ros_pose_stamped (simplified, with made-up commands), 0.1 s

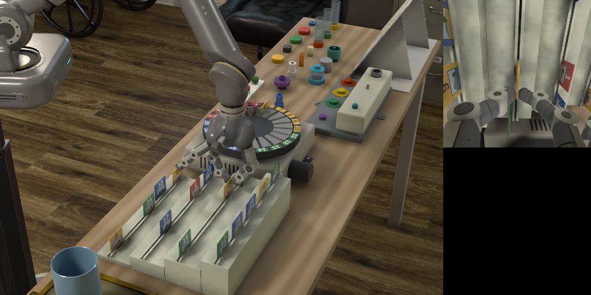R 603 -131 123, 0 0 -100, -93 38 0, 2, tips 0 -13 175, 30 124 157, 0 11 178, -30 121 160. Base. Camera 678 -1537 1104, -6 84 -54, 100 7 0
pose: {position: {x: 0.6025, y: -0.1313, z: 0.1234}, orientation: {x: 0.558, y: -0.830, z: 0.001, w: 0.001}}
gripper: {position: 0.0017}
thumb: {thumb_x: 0.0000, thumb_y: -0.0135, thumb_z: 0.1755}
index: {index_x: 0.0303, index_y: 0.1245, index_z: 0.1569}
middle: {middle_x: 0.0000, middle_y: 0.0115, middle_z: 0.1780}
ring: {ring_x: -0.0303, ring_y: 0.1209, ring_z: 0.1604}
base: {forward: 0.0000, left: 0.0000, turn_left: 0.000}

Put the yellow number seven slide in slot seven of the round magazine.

pose: {position: {x: 0.6026, y: -0.1310, z: 0.1236}, orientation: {x: 0.559, y: -0.830, z: 0.001, w: 0.001}}
gripper: {position: 0.0000}
thumb: {thumb_x: 0.0000, thumb_y: -0.0145, thumb_z: 0.1755}
index: {index_x: 0.0303, index_y: 0.1251, index_z: 0.1573}
middle: {middle_x: 0.0000, middle_y: 0.0105, middle_z: 0.1780}
ring: {ring_x: -0.0303, ring_y: 0.1243, ring_z: 0.1572}
base: {forward: -0.0001, left: 0.0000, turn_left: 0.000}
